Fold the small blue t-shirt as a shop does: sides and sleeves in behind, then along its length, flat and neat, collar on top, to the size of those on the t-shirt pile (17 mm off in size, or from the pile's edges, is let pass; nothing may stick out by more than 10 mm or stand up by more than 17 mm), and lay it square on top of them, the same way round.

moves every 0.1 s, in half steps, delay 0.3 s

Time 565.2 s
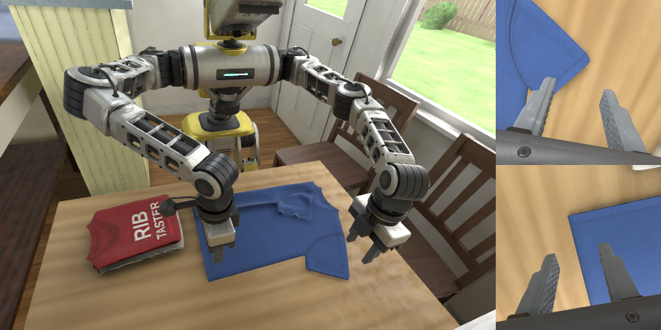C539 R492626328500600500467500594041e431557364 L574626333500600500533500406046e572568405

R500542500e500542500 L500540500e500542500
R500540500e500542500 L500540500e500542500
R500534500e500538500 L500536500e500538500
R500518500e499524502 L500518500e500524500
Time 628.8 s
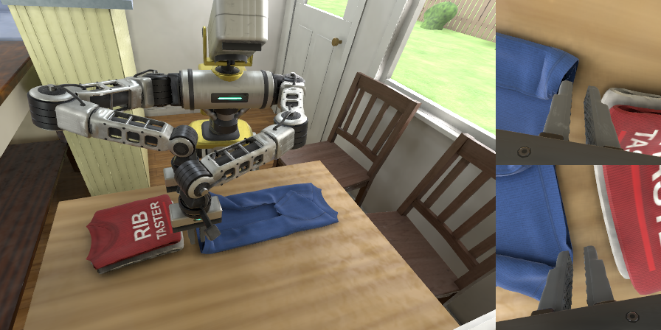C539 R470642375501600497406500467014e398575381 L479642346499600503405500467014e534584392

hold
hold
R504498509500514500503 L517506508498500502496
R508496520500528500505 L533510517497500504494
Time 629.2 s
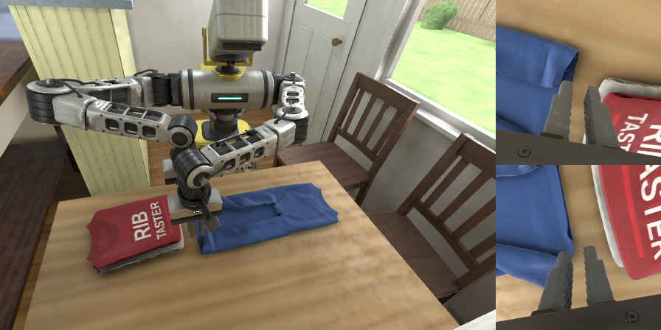C539 R469636375501600497406500467014e397572382 L479636347499600503405500467014e534581393

R511496527500532500500e511484498 L543512521497500504500
R510496529500532500500 L540512523495500503500e569494502
R509494526502534500500 L540512523495500503500e568492506
R511494527502532498504 L540510523497500504494
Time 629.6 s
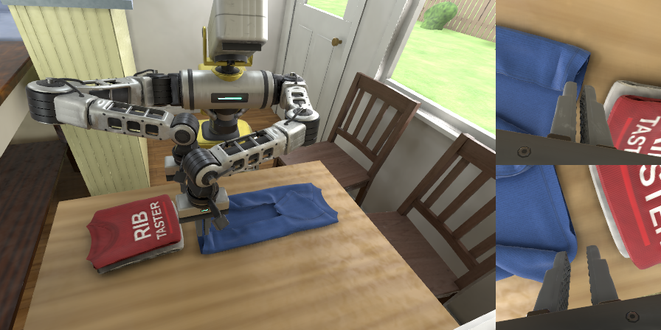C539 R471636377501600497402500479019e398572382 L484638349497600502405498467006e540582392

R511496525500532498500 L529516516
R509496526502532500500 L516522509
R509496526502532500500 L509524506
R509496524500532498503 L509524506
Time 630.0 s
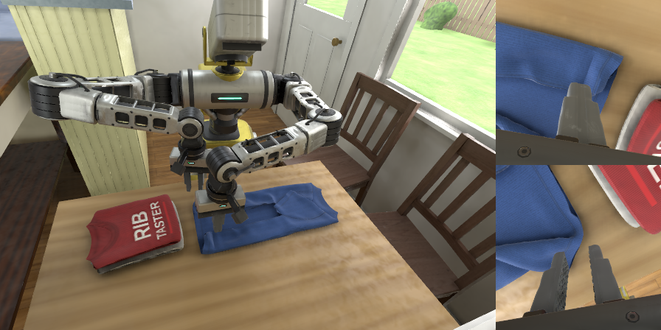C539 R473635383501600497400501504023e401569381 L492640353495600498406495468000e555581393

R509500516500532498500 L505522503
R506502509500532500500 L502520500
R505506505500530500500 L500520500
R505506505500530498500 L500520500
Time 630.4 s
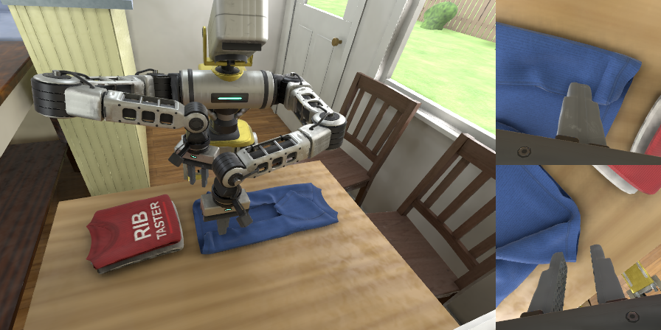C539 R475634389501600498404501528026e404567380 L495645355495600499406495468000e558583393

R505504505500530498500 L500520500
R504504503500530500503e508492500 L500518500498500500510
R505504503500530500500 L496512497498500500509
R505504505500530500500 L493504496500500500505
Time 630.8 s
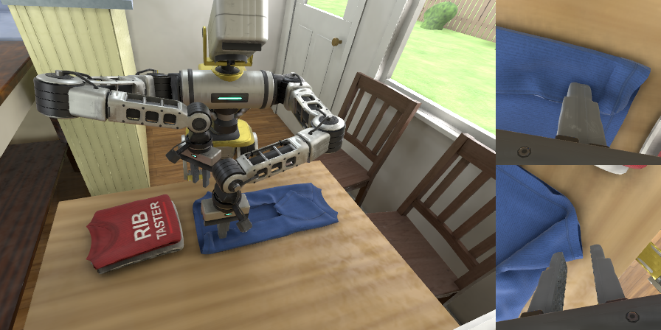C539 R476635390501600498413502549026e406566379 L495650355495600499406495468000e558586393

R503506505500530500500 L490502498
R504506503500530498500 L490502498500500500512
R505504505500530498500 L492502498
R505504505500530500500 L492502498500500502508
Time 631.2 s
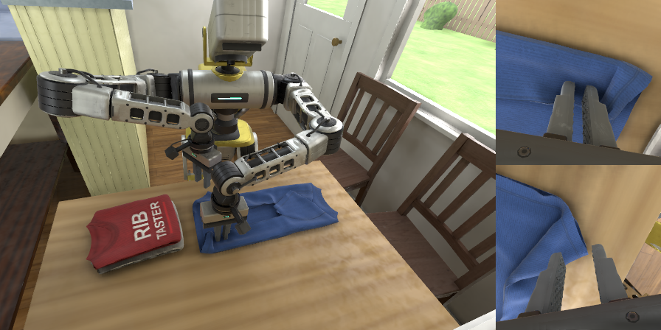C539 R477636391500600498426502567029e407565379 L494651354495600498406495468015e557587393

R505506505498530500500 L491502496
R505506503498532500503 L491502496502500500508
R505504503500532500500e511492498 L490502498
R505504503500530500500 L490502498500500500508
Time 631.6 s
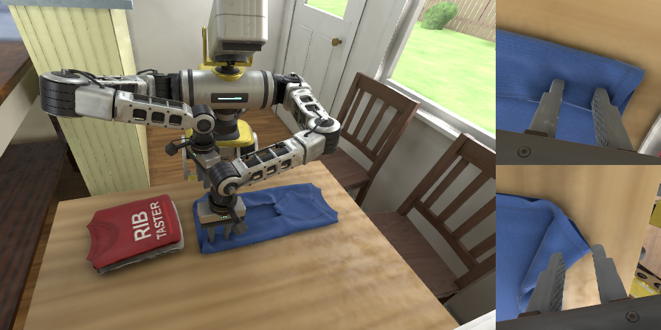C539 R478637392500600497443502582029e409565378 L492651354495600498406495468030e556587393

R505504505500530498500 L490502498
R505506505500530498500 L491502496500500500507
R505506505500530500500 L491502496
R505504503500530500500 L492502498500500500508
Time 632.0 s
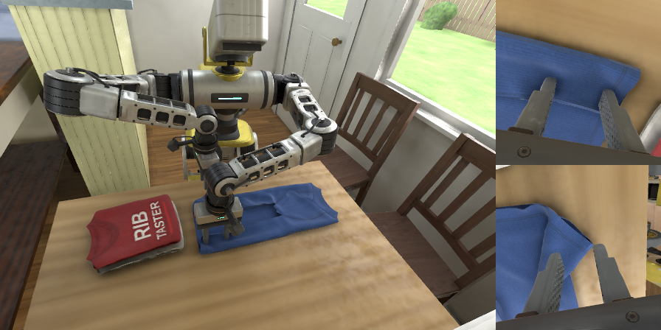C539 R479638393500600497464503593032e411564378 L490651353495600498406495468045e554587392

R504504503500530500500 L490502498
R503504505498530500503e510490500 L493500496
R505506505498530498500 L494484499
R505506505500528498500 L498466500e505476503
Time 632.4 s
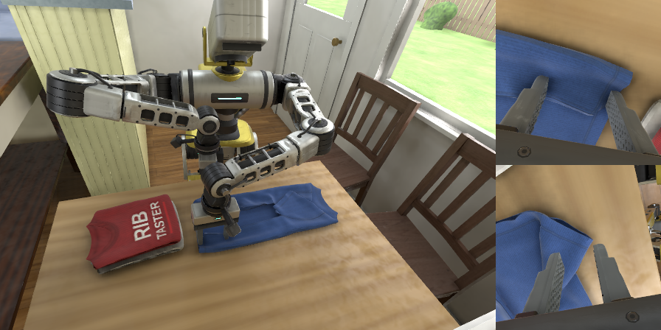C539 R480639394500600497486503599032e413564377 L489651353496600498405495468060e552588392

R504508503500518500500 L500458500e505468503
R502510500 L504458501e507474504
R500510500 L504458501
R498510500 L502460500
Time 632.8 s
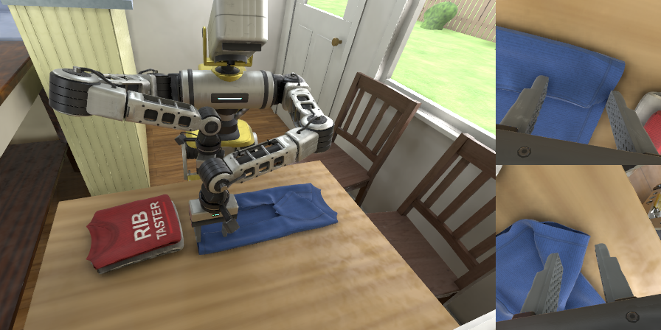C539 R481640395500600497508503600035e415563377 L488646352495600498406495468060e551585392

L500474500
R500504500
hold
hold
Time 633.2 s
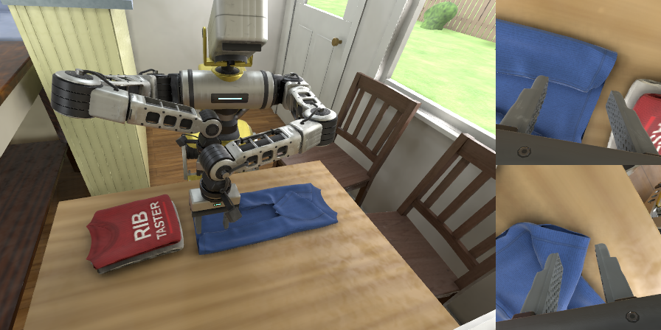C539 R481642395500600496509504600035e416564376 L488638353495600498406495468060e551581392

R498514502 L527496508500492500503
R495528503 L554490515500484498505
R495528503 L568488518502482498500
R498522502 L565490519503484496500e560486516
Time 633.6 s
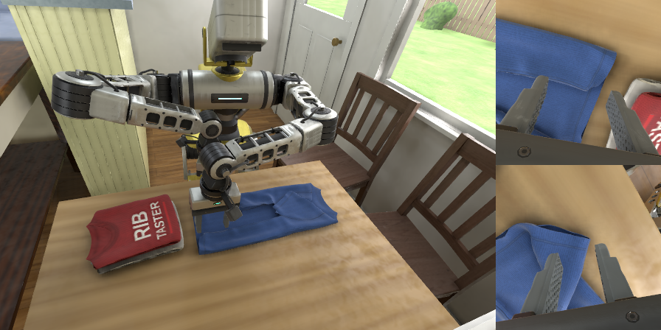C539 R481643394500600496509504600035e416564376 L489637353496600498406495467061e551580392

R500520500 L565490519503482496500e556484517
R500520500 L563488519503482496505e551486519
R500516500 L565490519503482496500e554488523
R500512500 L563490521503482496503
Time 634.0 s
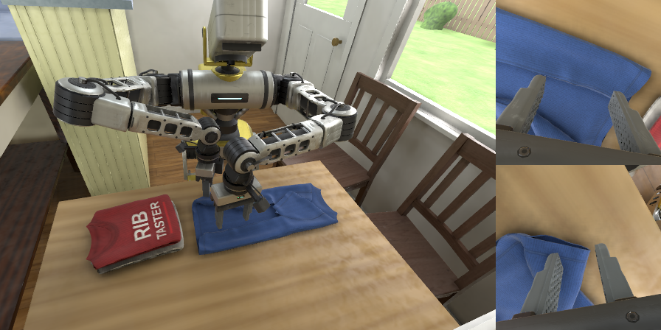C539 R480649395500600496508504600035e417567375 L503635357497600499411497455065e564578395

R500510498 L552494523500474498500
R500508498 L540498524500466498504
R500506500 L536502524502462498500
R500506500502500500495 L534504523502462500503
